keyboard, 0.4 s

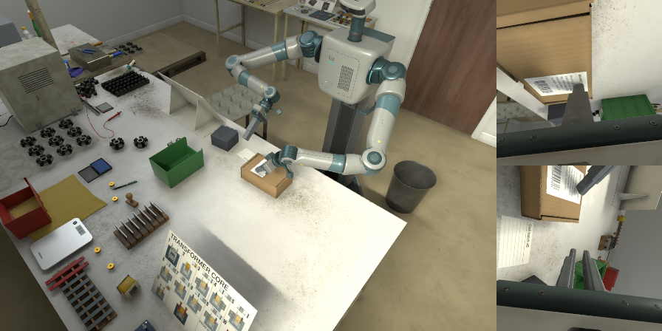R -17 1062 1267, -52 58 -63, -37 -82 -45, 15. L 43 1137 1109, -50 77 41, -64 0 -77, 0. Base. Camera 2015, 0 71 71, 100 1 0

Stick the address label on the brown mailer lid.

L> d21 r9 w26
